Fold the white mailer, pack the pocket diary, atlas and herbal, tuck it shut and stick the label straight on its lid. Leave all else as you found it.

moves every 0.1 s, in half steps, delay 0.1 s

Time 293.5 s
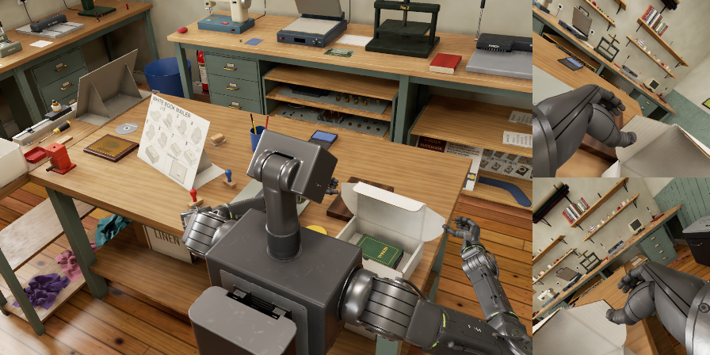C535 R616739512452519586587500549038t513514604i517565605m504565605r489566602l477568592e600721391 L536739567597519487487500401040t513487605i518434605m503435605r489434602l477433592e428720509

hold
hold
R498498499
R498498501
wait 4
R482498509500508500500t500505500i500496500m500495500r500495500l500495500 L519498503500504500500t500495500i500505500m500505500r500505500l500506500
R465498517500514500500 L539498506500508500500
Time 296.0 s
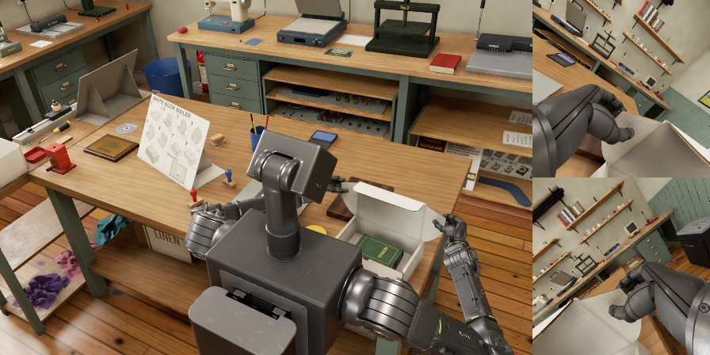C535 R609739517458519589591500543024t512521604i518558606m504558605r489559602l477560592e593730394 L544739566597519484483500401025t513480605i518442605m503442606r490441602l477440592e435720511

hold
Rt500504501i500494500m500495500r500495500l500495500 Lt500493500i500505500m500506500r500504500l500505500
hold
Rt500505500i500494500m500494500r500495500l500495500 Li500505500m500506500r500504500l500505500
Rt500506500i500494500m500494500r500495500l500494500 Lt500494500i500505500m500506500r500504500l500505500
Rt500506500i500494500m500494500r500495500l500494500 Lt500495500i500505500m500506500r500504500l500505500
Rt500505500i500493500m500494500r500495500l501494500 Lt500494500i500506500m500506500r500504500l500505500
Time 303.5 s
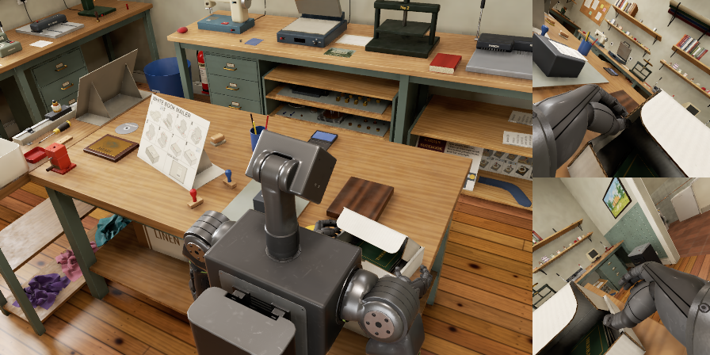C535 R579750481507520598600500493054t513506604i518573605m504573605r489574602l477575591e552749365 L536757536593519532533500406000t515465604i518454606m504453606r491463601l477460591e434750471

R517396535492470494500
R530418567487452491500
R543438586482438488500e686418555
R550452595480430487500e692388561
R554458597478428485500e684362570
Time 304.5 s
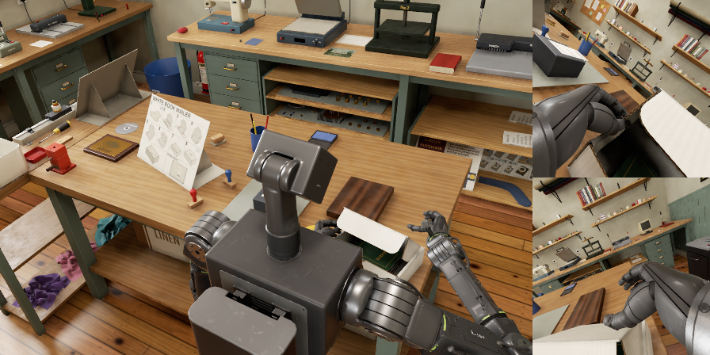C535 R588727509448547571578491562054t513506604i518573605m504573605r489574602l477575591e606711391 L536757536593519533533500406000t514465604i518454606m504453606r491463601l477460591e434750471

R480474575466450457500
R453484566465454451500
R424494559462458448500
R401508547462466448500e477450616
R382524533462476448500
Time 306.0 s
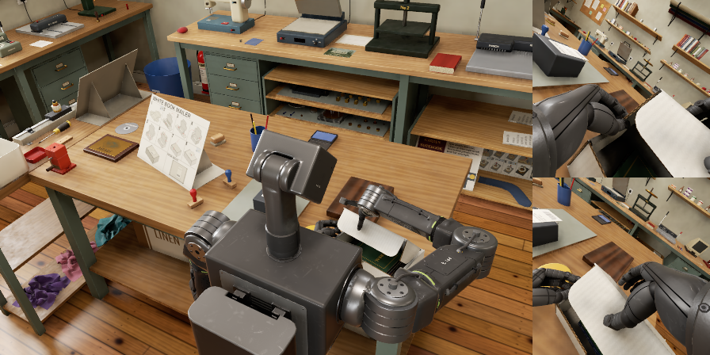C535 R551742526483598512540496592055t513505604i518573605m504573605r489574602l477575591e594694438 L536757536593519532533500406000t512466604i518455605m504454606r491463601l477460591e434750471

hold
hold
R499500498 Lt503478490i499513494m500511494
Rt500501501 Lt501492497i499505498m500504498e503502495
Lt500501500i499500500m500499500
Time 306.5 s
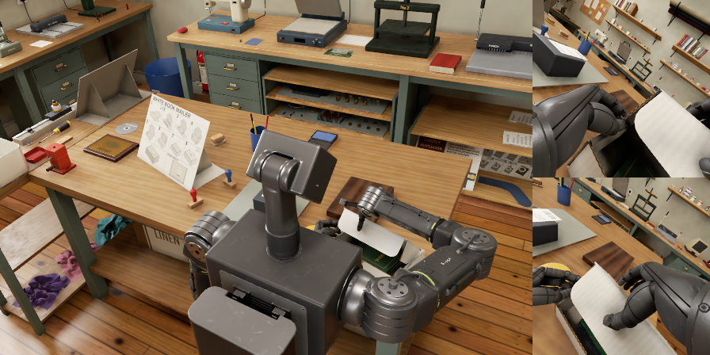C535 R551742526483598512540496591055t513505604i518573605m504573605r489574602l477575591e594694437 L536757536593519532533500405000t512466605i520455605m502455606r491463601l477460591e434750471

Lt500501500i499499500m501498500r500498500l500498500
Rt499502500 Lt500502500i500498500m500498500r500497500l500497500
Lt500502500i500498500m501498500r500496500l500497500
Lt501505500i500495500m501495500r500493501l499495500
Lt501510499i500488499m500490499r500485502l499485501
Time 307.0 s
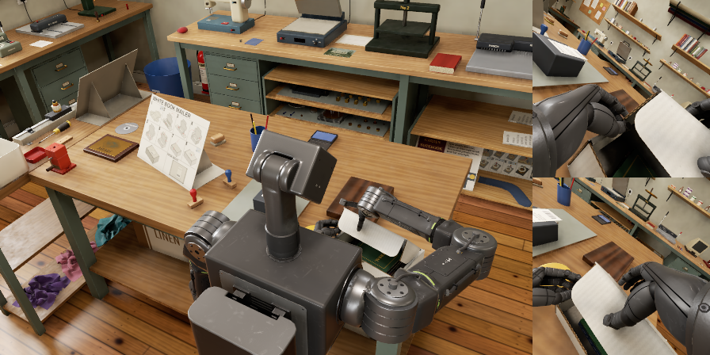C535 R551742526483598512540496591055t513505605i518573605m504573605r489574602l477575591e594694437 L536757536593519532532500405007t512470605i518451606m504451606r491459601l477456591e434751470

Lt500515499i499485499m500486499r499483501l499480501
Lt500512500i499489500
Lr499491500l500490500
Rt499502499 Lr500493500l501496500
hold
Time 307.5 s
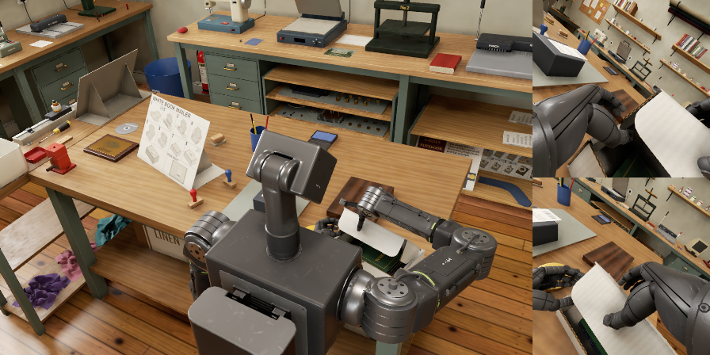C535 R551742526483598512540496591055t513505605i518573605m504573605r489574602l477575591e594695437 L536757536593519532532500405035t513484605i518436606m504437605r490440602l476435592e434751471

Lr500497500
Rt499502500
Le507504488
hold
L499500498
L499502496
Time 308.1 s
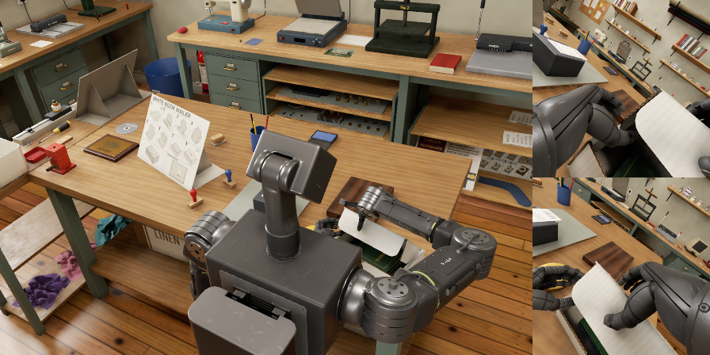C535 R551742526483598512540496591054t513506604i518573605m504573605r489574602l477575591e594694437 L536757536593519531532500405036t513485605i518436606m504437605r490437602l477435592e435751469

L494504491e501506481
Rt499501501 L486508487e498508469
L474510478e488508454
L459512471
L443508465
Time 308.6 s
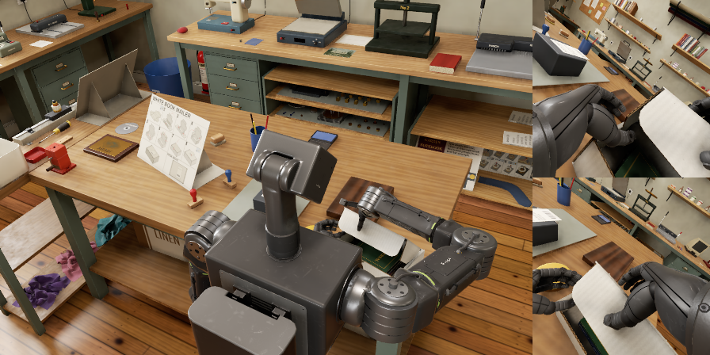C535 R551742526483598512540496591054t513506605i518573605m504573605r489574602l477575591e594694437 L533758534593519531532500405036t513485605i518436606m504437605r490437602l477435592e433752463

L433500466e446496450
L425480480e438490462
L423460497
L430450510
R499502498501502498500t499500499 L442450515
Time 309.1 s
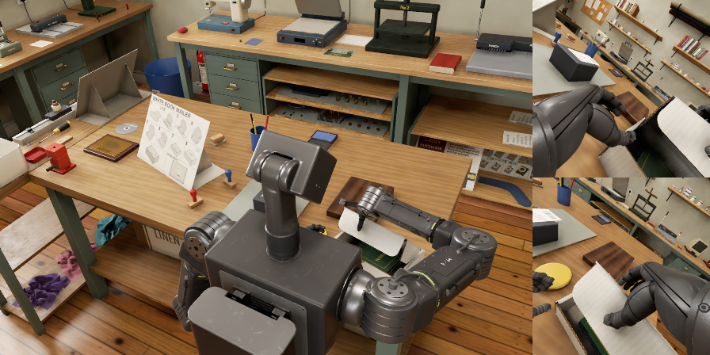C535 R551742526483598512540496591054t513506605i518573605m504573605r489574602l477575591e594694437 L520756530593519532532500405036t513485605i518436606m504437605r490437602l477435592e421750458

R498510494507506496500 L458460513
R496518491513512493500 L474470511
R494528485520518491500 L482476511
R492534486524520488500 L486478510
R495540487524516488500 L487474512
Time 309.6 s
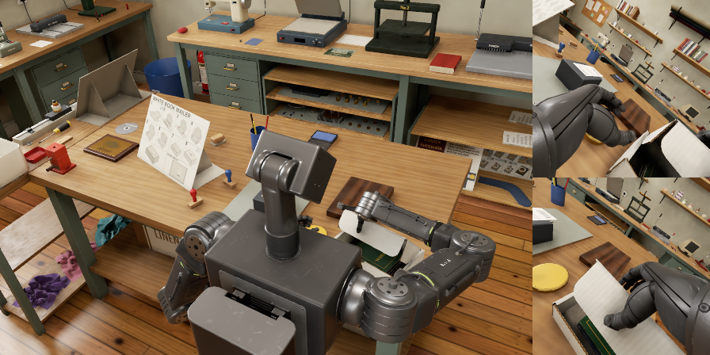C535 R551745525487597519546488588055t512505604i518574605m504573605r489574602l477575591e594699437 L513749533593519532532499405036t513485605i518436606m504437605r490437602l477435592e414746461

R496542491522510488500 L485472514
R496546491522504488500i500499500 L484470517e479480530
R493546489524502488500t499502501 L483472515e478480528
R490546486527500485500m499500500 L485474514
R487544483529500484500i499499500e488544487 L487478512
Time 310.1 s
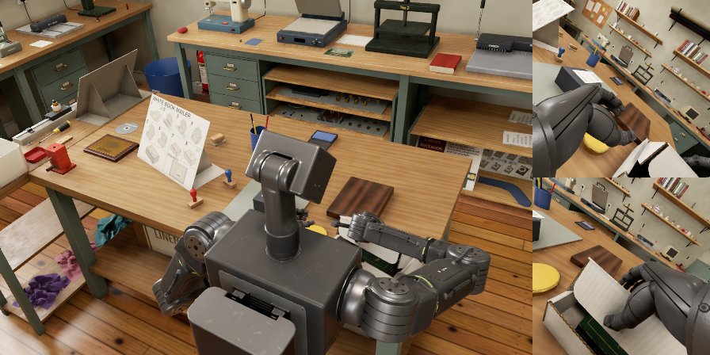C535 R550753524497594534549471582056t512504604i518573605m504573605r489574602l477575591e592707434 L510744536593519532532500405036t513485605i518436606m504437605r490437602l477435592e410743466

R485542481527500485500t500503500 L488480509
R485540481522500488500t500502500i500498500r500498500l500499500 L491484506
R488530485t501505500i500496500m500497500r500494500l500494500 L495488503
Rt501507500i500494500m501495500
Rr501499500
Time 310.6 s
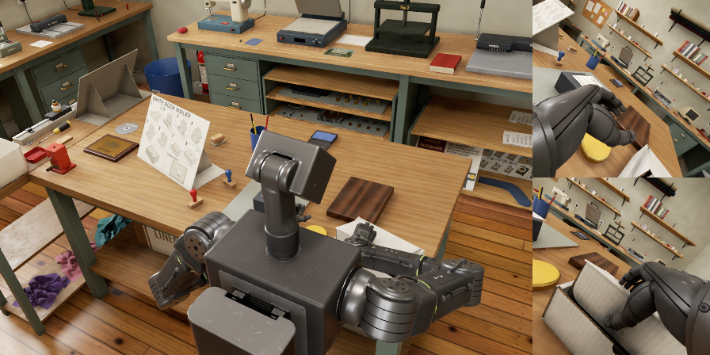C535 R548760521505588548546455577057t512505605i518574605m503575605r489573602l478571592e590714432 L508741538593519532532499405036t513485605i518436606m504437605r490437602l477435592e409741469

Rt500507500
Ri500496500m500496500r500499500
Rt499506500
Rt499504500i500497500m500497500r500499500
R499498498493502506500t500501500i500499500m500499500
R502496499486502510500t500499500i500501500m500501500r500501500
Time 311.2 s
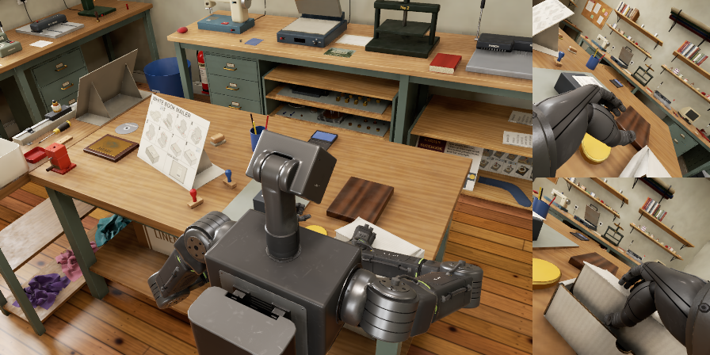C535 R548760521505588548546455577056t513506605i518573605m504576605r489573602l477569591e590714432 L507740538593519532532500405036t513485605i518436606m504437605r490437602l477435592e408741468

R500494500482502511500t500498500i500501500m500501500r500501500l500502500
R499496496484502510500t500498500i500502500m500502500r500502500l500503500
R498498494486502508500t500499500i500502500m500502500r500503500l500504500
R496500493487500507500t500496500i500507500m500505500r500506500l500506500
R496502491489500507500t500490500i500511500m500510500r500509500l500511497
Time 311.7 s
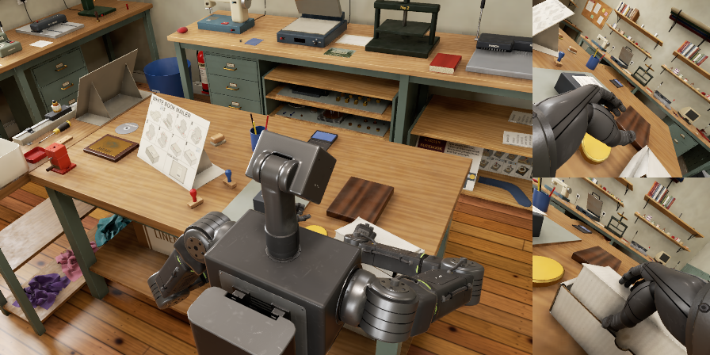C535 R547760520500592539550466580065t513502605i518578605m504580605r490578602l477574591e590712433 L507740538593519532532500405036t513485605i518436606m504437605r490437602l477435592e408741469

R496502491489500507500t500492500i499510500m499511500r500509500
R496500491491500506500i499504500m499509500r500508499l499507497
R496500493493500504500i500499500r500506499
R497502495495500503500m500498500
R497508495i500498501m500496500r500499501
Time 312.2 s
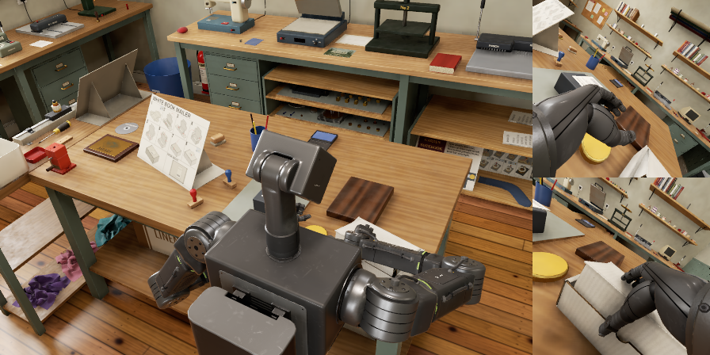C535 R547760519497594533551473582080t513494605i518588605m503592605r489590601l477584588e590711433 L508740539593519532532500405036t513485605i518436606m504437605r490437602l477435592e408741469

R496510493i500497501m500495500r500496501
R496514493i500496501m500494500
R496518493i500495501r500496501e496502501
R494522493m500494501r500496501
R494524491
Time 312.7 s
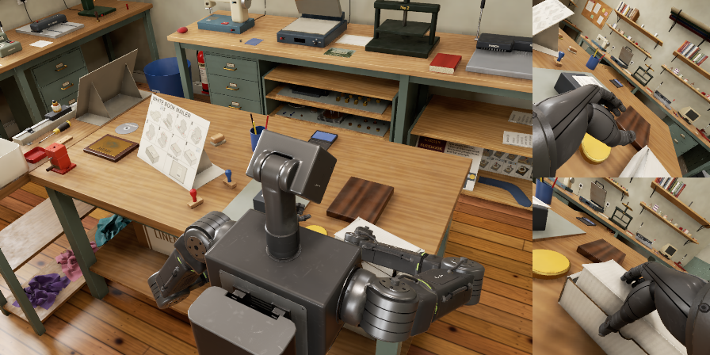C535 R546763519496594533551473582080t513494605i518585605m503589604r490587602l476585588e590712433 L508740539593519532532500405036t513485605i518436606m504437605r490437602l477435592e408741468

R494524493
R496524493m500494501r500497500
R498524494i500501500
R498520494i500502500
R499518496
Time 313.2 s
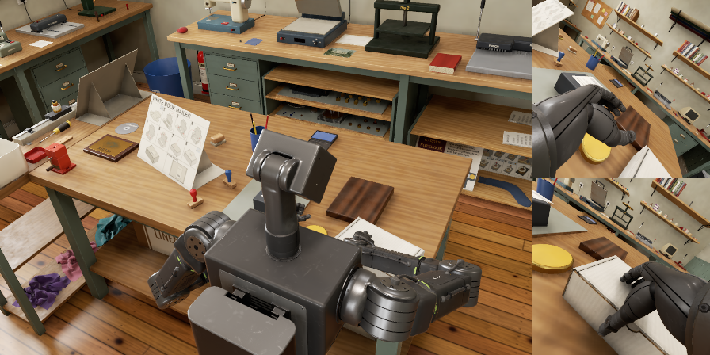C535 R545767518497594533551473582080t513494605i518585605m503588605r490585602l476585588e589714433 L507740538593519532532500405036t513485605i518436606m504437605r490437602l477435592e409741468

hold
Rm500494501r500498501
Rr500498501
Rm500493502
hold
Rm500492502
R499508498
R499498498
R499486498
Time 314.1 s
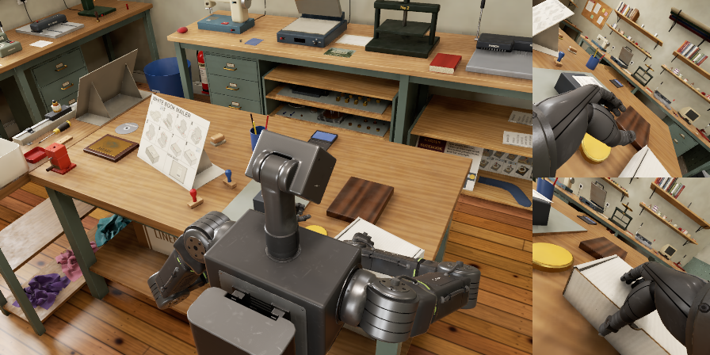C535 R545767518497594534551472581080t513494605i518585606m503588605r490585602l476585588e588715433 L507740538593519532532500405036t513485605i518436606m504437605r490437602l477435592e409741468

R499464498m500492501
R499444496r500501500e516470506
R501438496m500501500e517466508
R501444496m500503499
R501462498m500504499
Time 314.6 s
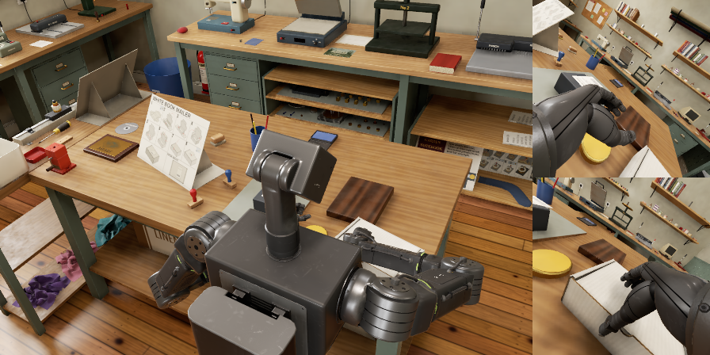C535 R545760518496594533551474582077t513494605i518585606m503582606r490585603l476585588e591710434 L507740538593519532532499405036t513485605i518436606m504437605r490437602l477435592e408741469

hold
hold
R499496498
hold
hold
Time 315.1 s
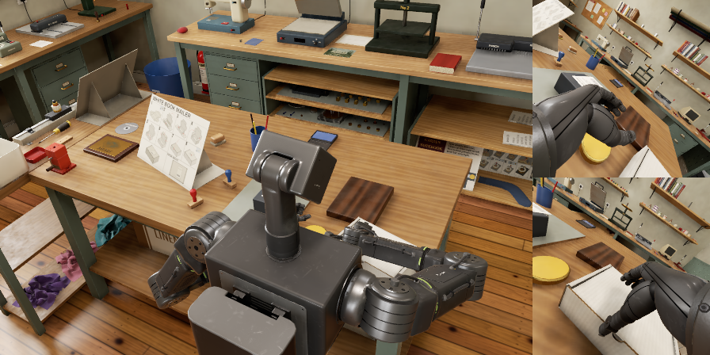C535 R545756518496594533551474582079t513494605i518585606m503585605r490585603l476585588e591709434 L507740538593519532532500405036t513485605i518436606m504437605r490437602l477435592e408741469

hold
hold
R501500496
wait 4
B499503496
B496508489
B493514481
B490520473
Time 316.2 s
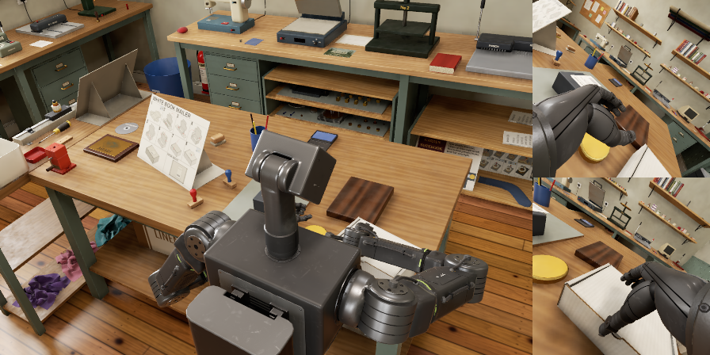C535 R546756516497594533554474580079t513494605i518585606m503585605r490585603l476585588e589709431 L509740538594519529530500404036t513485605i518436606m504437605r490437602l477435592e407741471

B488526466
B486531458
B484536451
B482542444
B480546439
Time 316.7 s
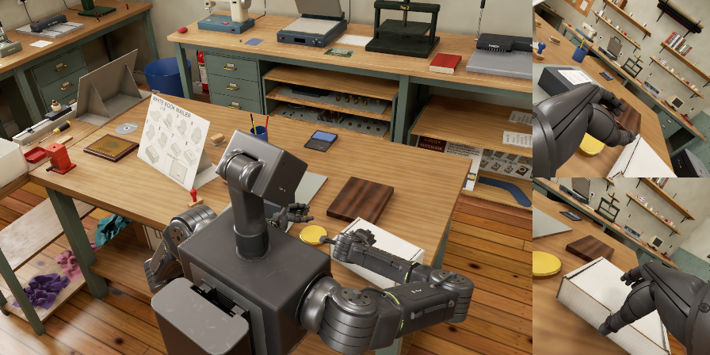C535 R544756508502594533566474571079t513494605i518585606m503585605r490585602l476585588e574709417 L511740536597519514514500401036t513485605i518436606m504437605r490437602l477435592e400741486

B478550434
B477554429
B476558424
B475560420
B474562417
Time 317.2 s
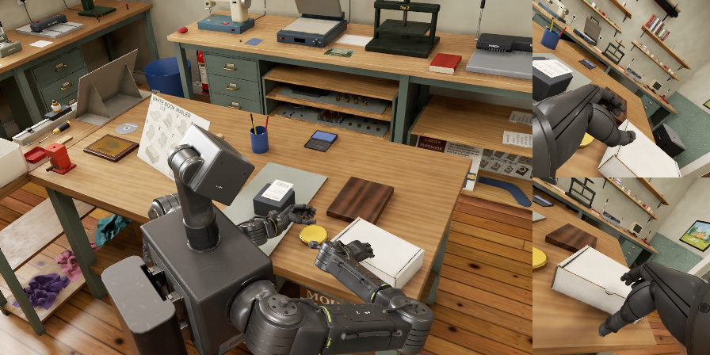C535 R539756496511594531582474551079t513494605i518585606m503585605r490585603l476585588e544709401 L514740531597519488488500401036t513485605i518436606m504437605r490437602l477435592e394741512

B474564415
B473565414
B473565414
B473565414
B474565414
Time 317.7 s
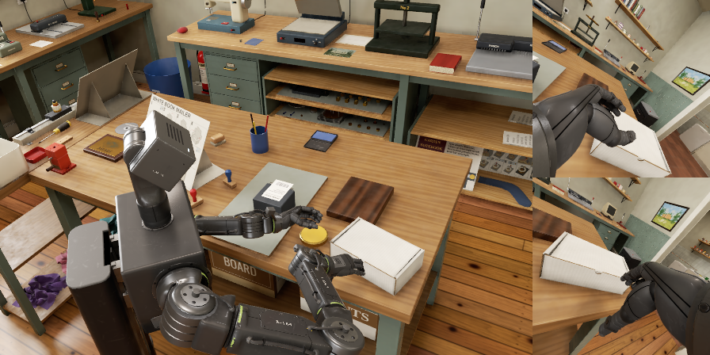C535 R529756484520594526594474523079t513494605i518585606m503585605r490585603l476585588e504709392 L516740525589519458457500409036t513485605i518436606m504437605r490437602l477435592e397741544

L500500500 B474564415
B475562418
B475559422
B476556426
B477553430
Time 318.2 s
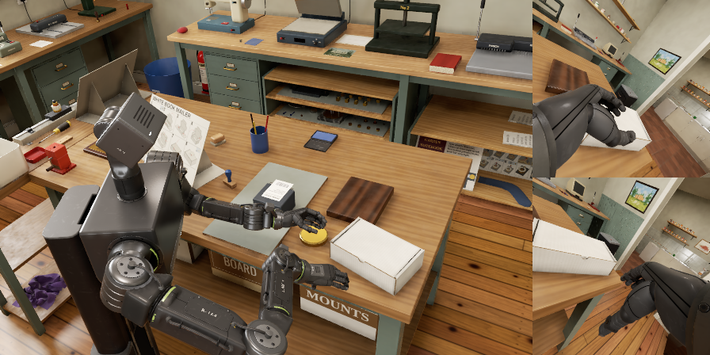C535 R517756476527594519596474495079t513494605i518585606m503585605r490585603l476585588e466709395 L517741519573519434433499426036t513485605i518436606m504437605r490437602l477435592e408741572

B479549434
B481545440
B483540447
B484535454
B486529460
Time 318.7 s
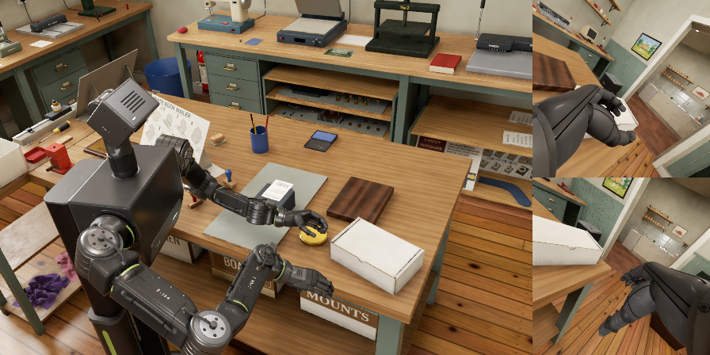C535 R508756473530594513593474475079t513494605i518585606m503585605r490585602l476585588e441709404 L517741515557519420419499442036t513485605i518436606m504437605r490437602l477435592e421741589

B489524467
B492518475
B494512484
B497506492
hold
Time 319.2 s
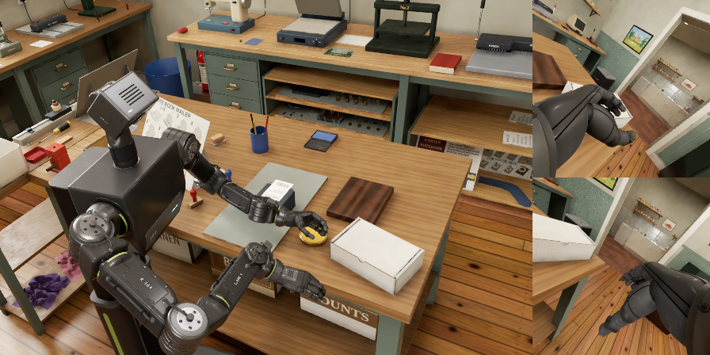C535 R504756472531594511591474467079t513494605i518585606m503585605r490585602l476585588e431709409 L516741513551519416414499448036t513485605i518436606m504437605r490437602l477435592e427741595

hold
hold
hold
hold
hold
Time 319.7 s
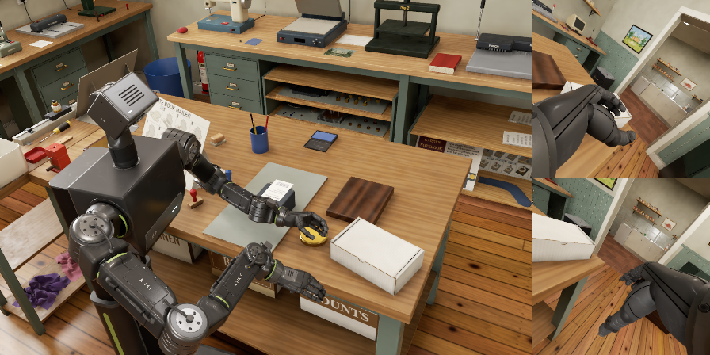C535 R504756471531594511591474467079t513494605i518585606m503585605r490585603l476585588e432709409 L516740513551519416414500448036t513485605i518436606m504437605r490437602l477435592e427741595

Lt500503501i499496501m500505498r500501500
Lt500512501i498487501m500515489r500512494l501507499
Lt500520500i496479499m501524473r501525480l504522491
Lt500522498i496480497m501521466r502526464l506532473
Li497487497m501511470r502517464l504523464
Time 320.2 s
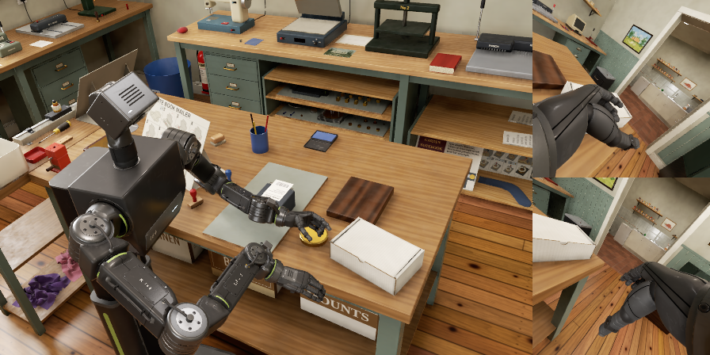C535 R504756471531594511591474467079t513494605i518585606m503585605r490585603l476585588e431709409 L516741513551519416414500448052t513503605i514417605m504460580r491461582l481458582e427741595

Lt500508498r500505474l501510471
Lr500501489l500501486
Lm500500498r500500496
L501498502502502499500t500497501i500508502r500500498l501500496
L506496509509506496500t500492501i500514502
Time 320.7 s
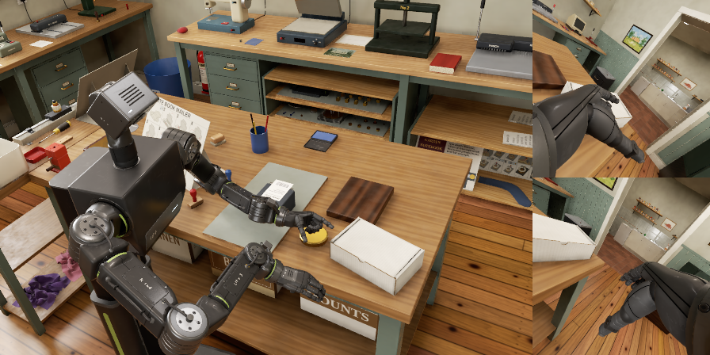C535 R504756471531594511591474467079t513494605i518585606m503585605r490585603l476585588e431709409 L516741513550519416414500449060t512510603i513413604m505463563r491466556l482468553e427741595

L516492521520512491500t500489501i500516501r500500499
L528488536533520485500t500488500i500512500l500500499
L537484548546528480500t500489500i500510500
L544482557556532477500t500489500i500510500
L547482560559536474500t500488500i500505500
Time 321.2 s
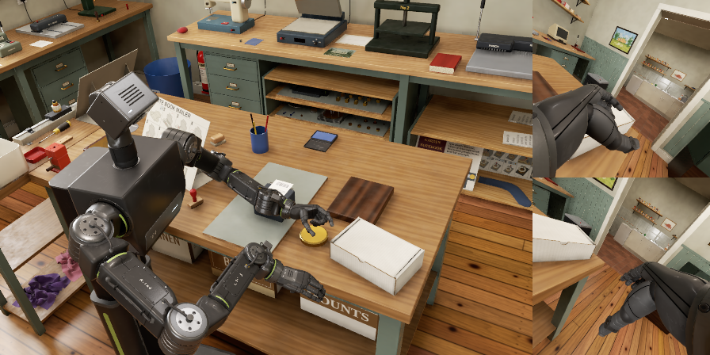C535 R504756471531594511591474467079t513494605i518585606m503585605r490585603l476585588e431709409 L521739520542534416409519463032t513493605i513433606m505463563r491466555l482467550e435729606

L545482563561536472500t500495500
L543482563562538469500t501493499i501509498m500500499r500500499l500500499
L541482562562538467500t500501500i500502500r500500501l500499500
L539482560562538467500t500499500i500502500r500500501
L537484561559538466500t501488498i501510498m500500499r500500499l500500499
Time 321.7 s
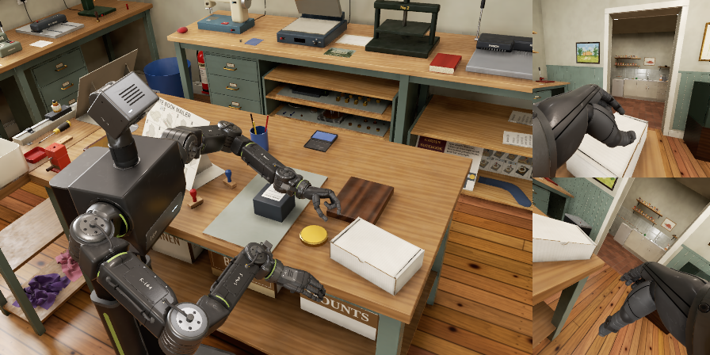C535 R504756472531594511591474467079t513494605i518585606m503585605r490585603l476585588e431709409 L530737532531560426411546500023t513486604i513439605m505463562r492466556l482467550e445707616

L532486560559538466500t500498500i500499500m500500501r500500499l501500500
L528488561557538464500m500500501
L526490559556538463500i499493501r500500501l500500501
L523492558556538463500e505482503
L522492558556540461500e506494498
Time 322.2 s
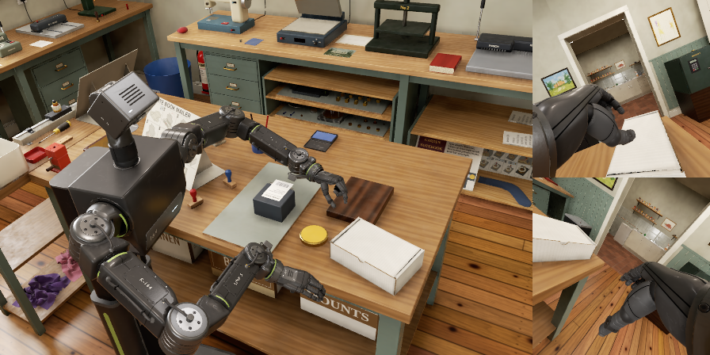C535 R504756472531594511591474467079t513494605i518585606m503585605r490585602l476585588e431709409 L537736544531577445430558542021t513484604i513438605m505464563r492467556l482467550e448697619

L517494558554540461500
L515496558553540459500
L511498557551542460500
L509498558551542458500
L507498558551542458500
